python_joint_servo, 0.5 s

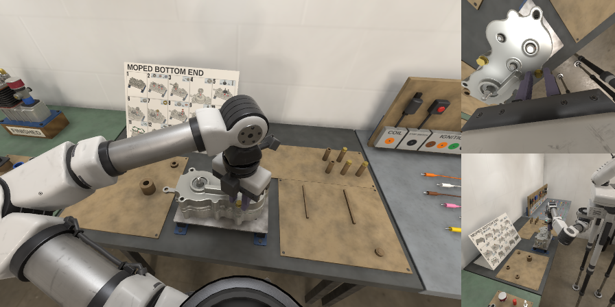R joints -76 96 68 142 68 98 142, 515 21 968, -1 0 -100, -51 -86 1, 23. Torso joints 595. Base. Camera 251 9 1388, 70 8 -71, 12 -99 0
arm.servo_j([-1.334, 1.682, 1.190, 2.478, 1.190, 1.713, 2.486])
arm.gripper.move(0.023)
torso.move(0.595)
base.move(0.000, 0.000, 0.000)

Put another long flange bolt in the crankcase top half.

arm.servo_j([-1.375, 1.795, 1.211, 2.473, 1.143, 1.612, 1.932])
torso.move(0.593)
